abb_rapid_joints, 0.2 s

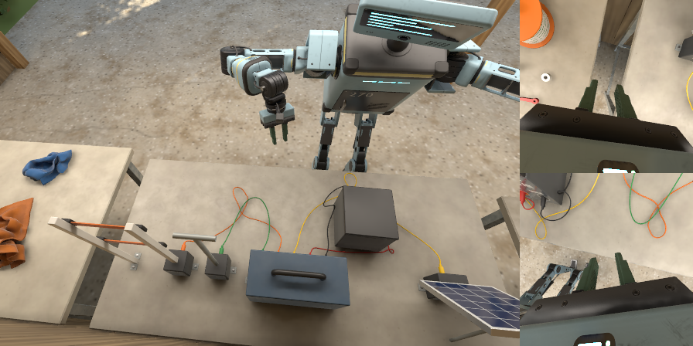R joints 75 90 -27 130 99 -88 16, 388 -380 230, 31 15 -94, 43 -90 0, 31. L joints 127 59 -97 66 92 -75 8, 631 514 192, 35 -1 -94, 1 -100 1, 32. Torso joints 423. Base. Camera 981 -382 997, -50 -6 -86, -9 100 -2
T_ROB_R: MoveAbsJ [74.7,89.8,-27.4,129.8,98.9,-87.7,16.1], vmax, fine, tool0;
T_ROB_R: g_MoveTo 31.5;
T_ROB_L: MoveAbsJ [127.3,59.2,-97.4,66.3,92.3,-75.2,7.8], vmax, fine, tool0;
T_ROB_L: g_MoveTo 31.5;
Set_torso [423.1];
Set_base [0.0,0.0,0.0];

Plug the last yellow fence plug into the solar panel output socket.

T_ROB_R: MoveAbsJ [73.4,86.7,-28.5,130.8,96.9,-86.4,18.1], vmax, fine, tool0;
T_ROB_R: g_MoveTo 0.5;
T_ROB_L: MoveAbsJ [126.2,59.5,-96.5,70.8,91.6,-73.0,8.7], vmax, fine, tool0;
T_ROB_L: g_MoveTo 0.0;
Set_base [0.0,0.1,0.0];
